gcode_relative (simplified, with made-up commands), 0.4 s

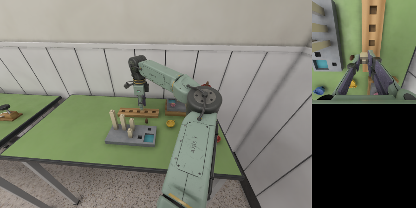R 828 21 96, 1 0 -100, 99 -16 1, 19. Base. Camera 243 -8 530, 80 -8 -59, -10 -100 0

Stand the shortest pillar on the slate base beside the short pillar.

G91 G1 X-79.2 Y-25.7 Z1.4 A0.0 B-0.1 C-0.3 S10.1
